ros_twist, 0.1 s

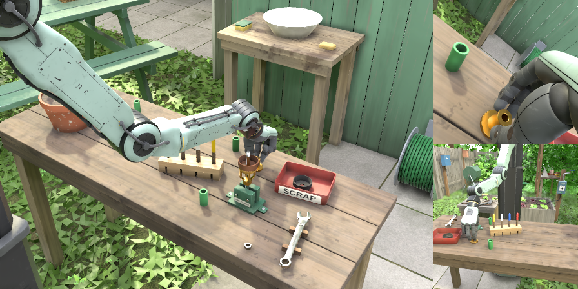R 709 -196 37, 1 0 -100, 100 -9 1, 20, tips 19 34 148, 31 73 150, 8 74 150, -14 49 80. Camera -403 -672 911, 72 40 -56, 48 -88 -1

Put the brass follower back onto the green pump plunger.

twist: {linear: {x: 0.000, y: 0.000, z: 0.000}, angular: {x: 0.00, y: 0.00, z: 0.00}}
gripper: {position: 0.015}
thumb: {thumb_x: 0.001, thumb_y: -0.037, thumb_z: 0.001}
index: {index_x: 0.000, index_y: -0.016, index_z: 0.000}
middle: {middle_x: 0.000, middle_y: -0.015, middle_z: 0.000}
ring: {ring_x: 0.000, ring_y: 0.000, ring_z: 0.000}
